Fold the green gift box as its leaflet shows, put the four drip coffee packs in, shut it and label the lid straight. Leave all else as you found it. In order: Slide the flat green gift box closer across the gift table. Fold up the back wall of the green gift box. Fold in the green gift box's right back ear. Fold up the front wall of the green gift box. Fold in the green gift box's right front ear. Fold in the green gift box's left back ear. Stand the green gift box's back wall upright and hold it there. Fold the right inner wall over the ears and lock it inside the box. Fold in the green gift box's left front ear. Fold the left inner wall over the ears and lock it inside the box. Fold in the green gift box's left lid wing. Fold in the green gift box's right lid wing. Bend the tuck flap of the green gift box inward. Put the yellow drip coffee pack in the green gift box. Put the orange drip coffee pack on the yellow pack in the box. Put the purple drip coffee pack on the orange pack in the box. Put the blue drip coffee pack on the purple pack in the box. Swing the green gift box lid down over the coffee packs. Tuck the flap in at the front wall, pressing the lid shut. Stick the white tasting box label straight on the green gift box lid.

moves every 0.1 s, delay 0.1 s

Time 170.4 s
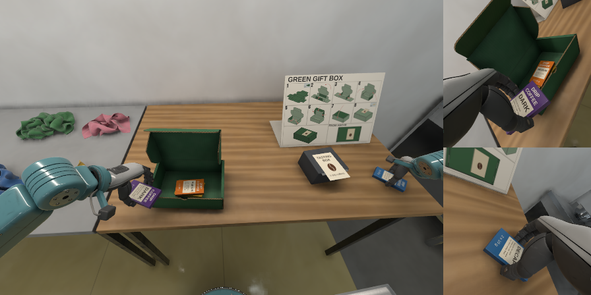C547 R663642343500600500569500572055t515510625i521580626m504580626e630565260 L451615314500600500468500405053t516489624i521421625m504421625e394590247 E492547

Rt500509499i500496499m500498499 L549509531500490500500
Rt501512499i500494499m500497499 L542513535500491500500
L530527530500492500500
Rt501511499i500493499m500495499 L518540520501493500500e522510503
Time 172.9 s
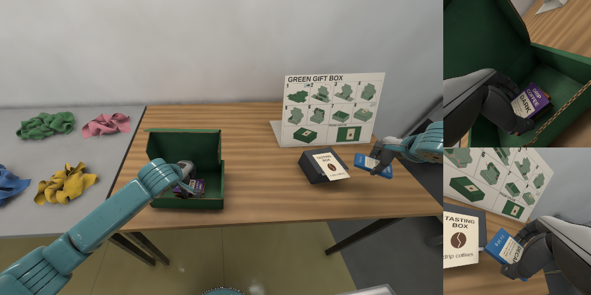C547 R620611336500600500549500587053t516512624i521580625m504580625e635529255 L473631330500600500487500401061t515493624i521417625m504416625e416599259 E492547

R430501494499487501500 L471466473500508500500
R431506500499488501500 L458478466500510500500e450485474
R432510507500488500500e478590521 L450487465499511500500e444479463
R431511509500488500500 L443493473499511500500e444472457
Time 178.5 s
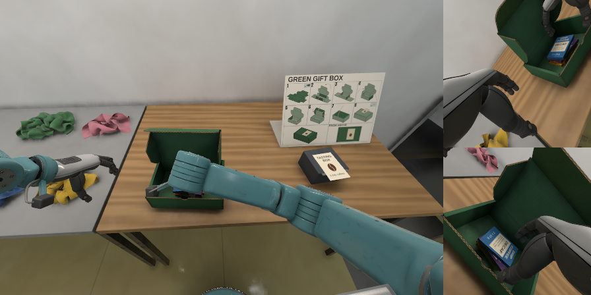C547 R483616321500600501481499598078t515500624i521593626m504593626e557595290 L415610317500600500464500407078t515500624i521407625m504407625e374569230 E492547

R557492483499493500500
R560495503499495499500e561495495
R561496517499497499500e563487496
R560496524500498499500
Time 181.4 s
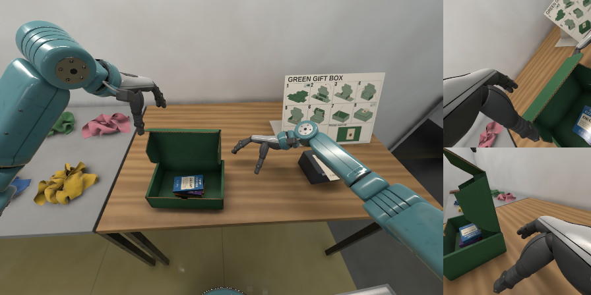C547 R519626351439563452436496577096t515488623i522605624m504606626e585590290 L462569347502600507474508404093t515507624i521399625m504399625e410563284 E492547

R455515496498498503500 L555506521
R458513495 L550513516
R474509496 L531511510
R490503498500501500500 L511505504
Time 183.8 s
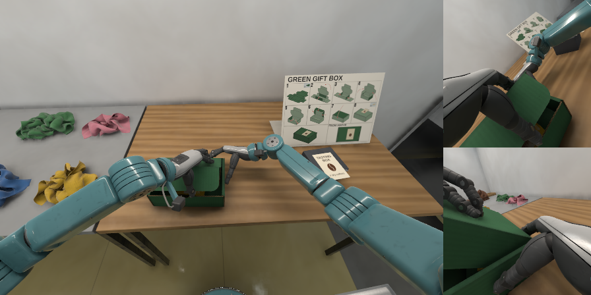C547 R497632345437559450435495576096t515487623i520608623m504607626e575595289 L488612325527596513452524416096t518513623i520398625m504400625e402588262 E492547

Ri503495502 Lt497493502i501500500
Rt501502501i502494503 Lt498491502i501500500m500502500
hold
Lt498493502i501501501m500502500
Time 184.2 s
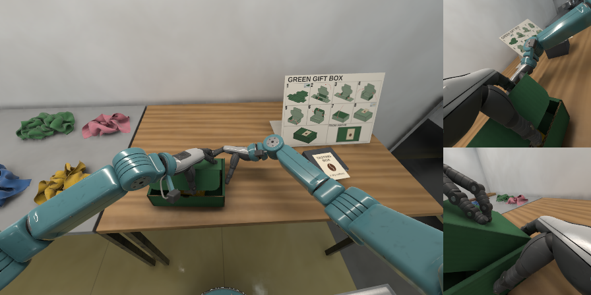C547 R497633345436559450435495576096t515487623i521607624m504607626e575595288 L488613327529595509447524418094t517510624i520400626m504401626e402587263 E492547

Ri502495502 Lt498493502i501503501m500504500
Rt500503501 L500501502t498494502m500503500
L502507501502499503500t498496501i500502500
Rt500504501 L504515499506498505500t498498501i500501500
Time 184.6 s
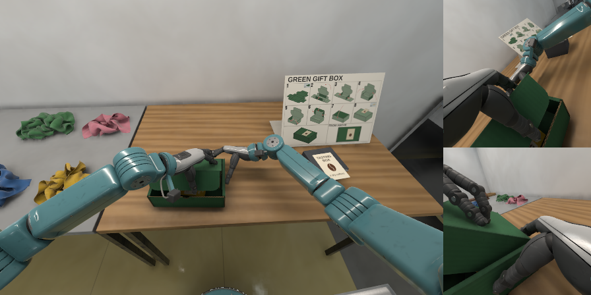C547 R497632345436559450435495576096t515486623i521605624m504607626e575595288 L488613327529595508447523418091t517508624i521400626m504404626e402587263 E492547

L505518494505498508500t498499500m500499500
L504516489502499510500i500498499
L503512488500499511500
L503514488499498512500t499500500
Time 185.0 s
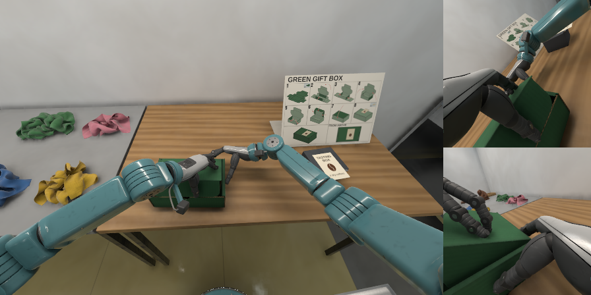C547 R497633345437559450435495576096t515487623i522606624m504607626e575595289 L489618325520597516447524419092t516508624i520400626m504403625e405591261 E492547

Rt501504501i501496501 L504518487500498513500t499500500
L504521485500499513500t499498500i502505501
R504497504t501505501 L503525482499500511500t499499500i503500500m502501501
R511492510i500497501 L501528481497501508500i503503501m503503501
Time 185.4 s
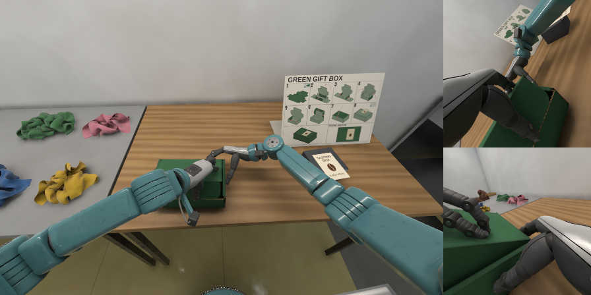C547 R497633345437559449435495576096t515486622i522604625m504607626e575595289 L490619322505597524448523418096t515506625i517392623m502395624e409594261 E492547

R515478511i500499501 L501528483t500501500i505507503m503507502
R515463506t500499500i499503499 Li506512505m504510502
R513454502t500497500i499503499e526489503 L498515492492501505500i507516506m504516503
R513453500 L495503491491500504500i508518507m505518504
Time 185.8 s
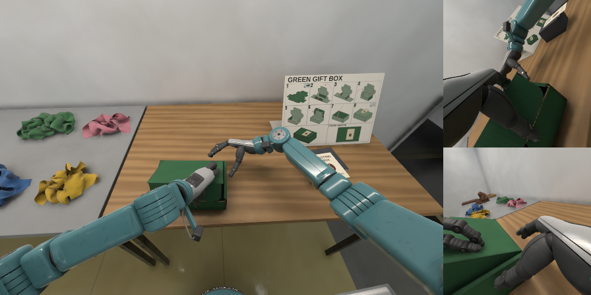C547 R503621348437559450435495576096t515490623i522602625m504606626e582591291 L490621319504596529448527419096t515507624i516385619m501387622e409596258 E492547

R509465500 L487490494493497501500i507519506m504518503
R504484501i500502499 L478481499496494497500i505516504m502514502e484489500
R500497501 L474472502499492493500i502509501m500504500
L474466502502492491500i502502499m499495499
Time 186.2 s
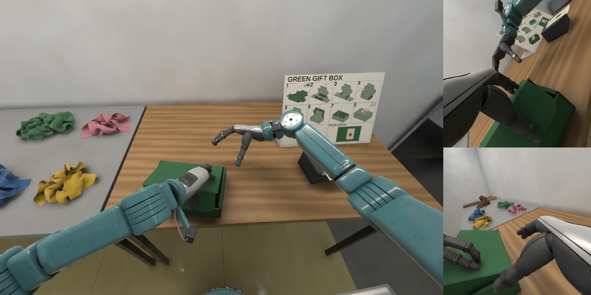C547 R506610347437559450435495576096t516488623i521604625m504606626e586588291 L486616316506597526452525416089t516509624i524405627m506406626e405594257 E492547

L483475501502494494500i498493498m498492499
L492489501501497497500t499499500i497489497
hold
Li499492498
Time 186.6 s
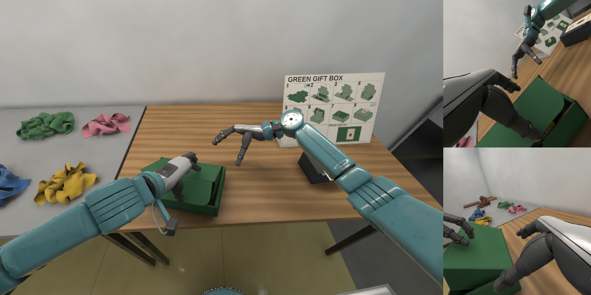C547 R506610347437559449435495576096t516488623i521602625m504606626e586588291 L479606317513595528463531413090t516508624i522406628m504400625e399591255 E492547

Lt498499500
hold
hold
L500501501
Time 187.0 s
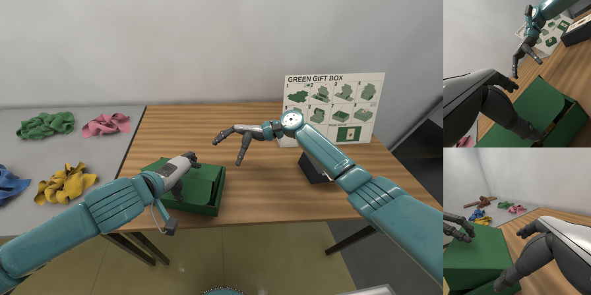C547 R506610347437558449435495576096t516488623i521602625m504606626e586588291 L479606317512595528463531413092t516508624i522401626m504399625e399591255 E492547

hold
L500501501
hold
Lt498498500
hold
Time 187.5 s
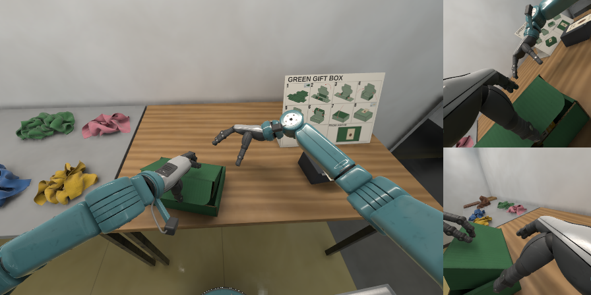C547 R506610347437558449435495576096t516488623i521602625m504606626e586588291 L479606317512595528463531413093t515508624i522401626m504399625e399591255 E492547

R500507498500502500500 L500501501499502500500
R499529491500509500500 L500502502497509500500
R496548484500514500500 L501502503495516500500t499499501
R489552483500511500500 L501501503494519500500
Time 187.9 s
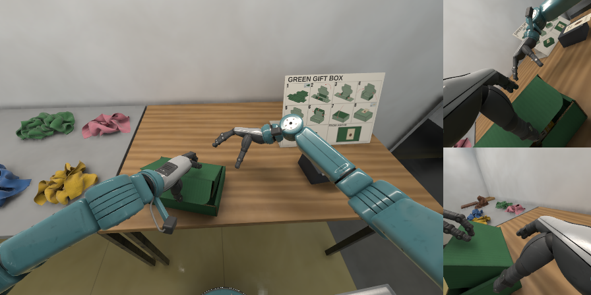C547 R505617345433559454441495581096t516488623i521602625m504606626e588594284 L479607317514596524455528415092t515507624i522401626m504399625e397588256 E492547

R483542486500506500500 L501501503494519499500
R480526487 L501502504494519499500
R484511487 L501503504494517499500
R491503492 L502505505495510499500
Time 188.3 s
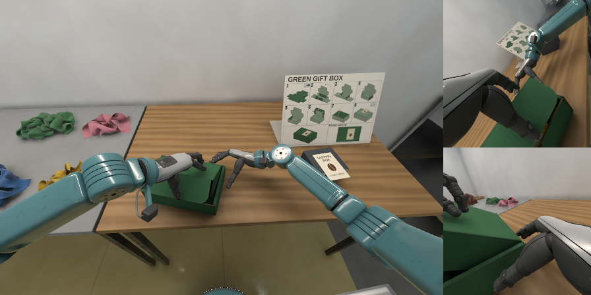C547 R500632340429558460448495585096t516488623i521602625m504606626e585599279 L480607318519597513437522426092t515507624i522401626m504399625e393582259 E492547

L502508507496504499500
Ri501503499 L502511508496501500500
Ri501504499 L502511508495500501500
L502511507495500502500t500497501
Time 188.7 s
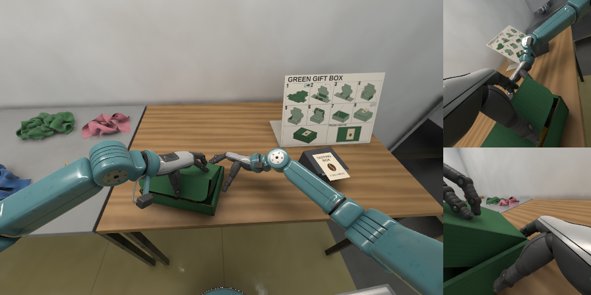C547 R497632338429559461448495585096t516488623i521605625m504606626e585600278 L480611320520598503430517431094t515509624i522401626m504399625e395580263 E492547

L502510506496500502500i499498499
L501507504t499495501i499498499
hold
Lt498494501i500498498
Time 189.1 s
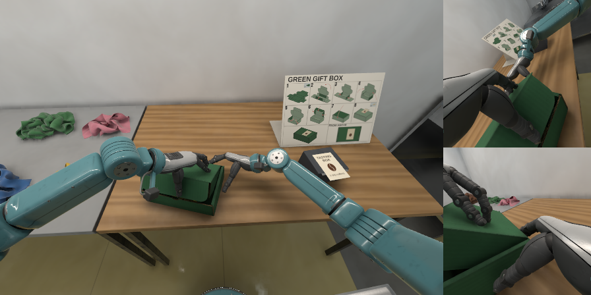C547 R497632338429559460448495585096t516488623i521608623m504606626e585600278 L481613322519598499430513430096t516510624i521400626m504399625e397580265 E492547

Ri500498501 Lt498493501i500497498
Lt498493502i500497498
Li500496497
Rt500499500i501498501 Lt498493502
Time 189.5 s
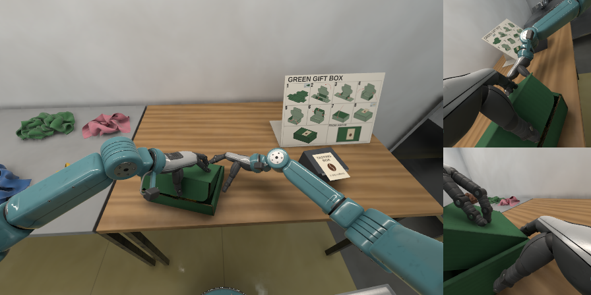C547 R497632338429559460448495585096t516488623i521607624m504606626e585600278 L481613322519598499430513430094t515509624i521399626m504399625e397580264 E492547

Ri501498501 Li501496496
Ri501497501 Li501499500
Li500502502
Ri500497501
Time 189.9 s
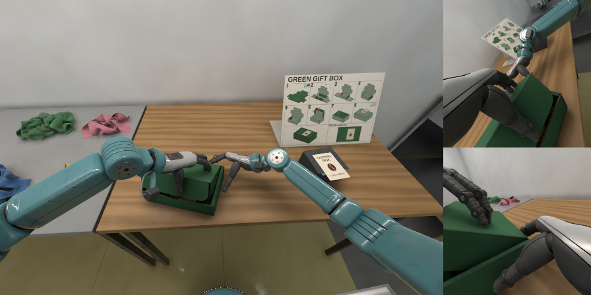C547 R497632338429559460448495585096t516488623i521607624m504606626e585600278 L481614322518598498430512430094t515507625i522395623m504399625e397580265 E492547

L501502503502501499500
L501503503502501498500t499496500i500502501
Li500502501
Ri501496501
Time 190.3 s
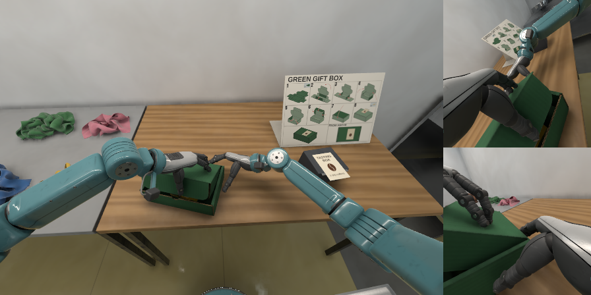C547 R497632338429559460448495585096t516488623i521607624m504606626e585600278 L481614323520598500429514430093t515507625i521398625m504399625e397581264 E492547

R500500500 L500500500500500500500
hold
Lt499497501
Li500502501
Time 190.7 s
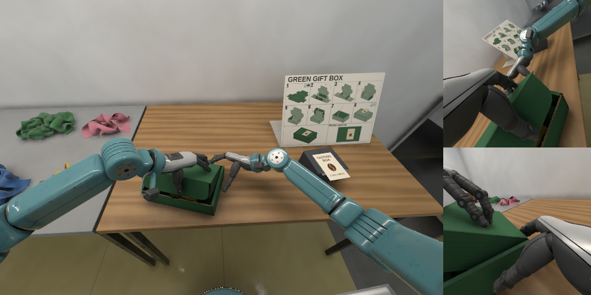C547 R497632338429559460448495585096t516488623i521606624m504606626e584600278 L481614323520598499430514430093t515506624i521398625m504399625e397581264 E492547

hold
Li500503500
Ri500496501 Li500501500
Ri500495501 L500502501t499497501i500502500
